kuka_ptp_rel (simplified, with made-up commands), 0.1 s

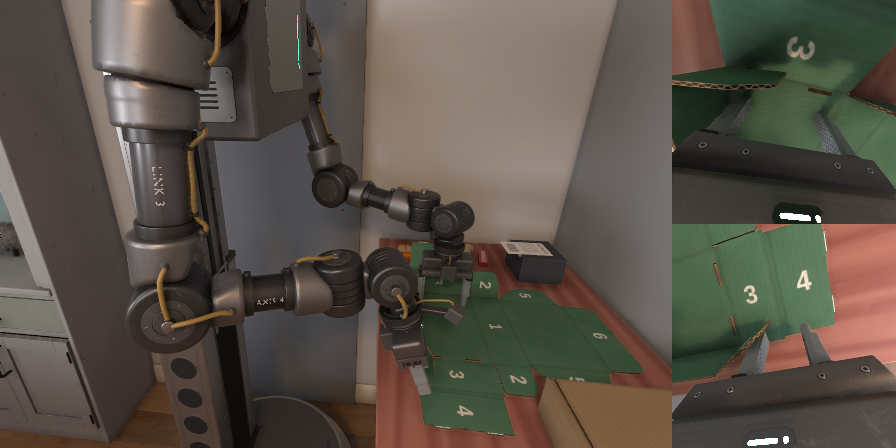R joints -9 8 -24 106 13 -76 13, 392 -178 34, 33 3 -94, -1 -100 -4, 46. L joints 14 -5 -19 75 -20 -90 -51, 463 91 15, 0 0 -100, 100 -1 0, 90. Torso joints 926. Base. Camera 304 -663 513, -12 92 -38, 99 13 0

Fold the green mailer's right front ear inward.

R: PTP_REL {A1 2.15, A2 0.26, A3 -3.46, A4 -1.36, A5 2.03, A6 -0.54, A7 1.40}
L: PTP_REL {A1 0.00, A2 0.00, A3 -0.05, A4 0.01, A5 0.02, A6 -0.02, A7 0.03}
